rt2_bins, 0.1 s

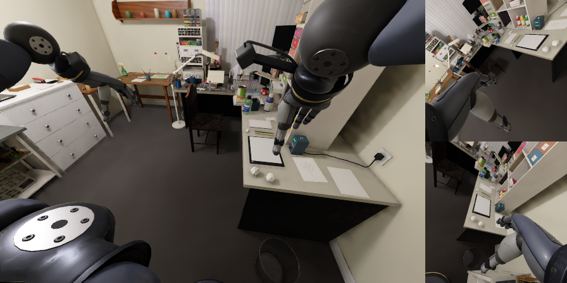R 440 30 536, 0 0 -100, 100 0 0, 96, tips 15 -12 123, 21 106 124, 4 106 125, -13 107 122, -28 104 102. L 362 522 512, 0 0 -100, -100 0 0, 96, tips 15 12 123, 21 -106 124, 4 -106 125, -13 -107 122, -28 -104 102. Base. Camera 124 43 739, 67 37 -64, 48 -88 0

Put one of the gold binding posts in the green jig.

0 128 128 128 128 128 128 0 128 128 128 128 128 128 128 128 128 128 128 128 128 128 128 128 128 128 128 128 128 0 128 128 128 128 128 128 128 128 128 128 128 128 128 128 128 137 128 115
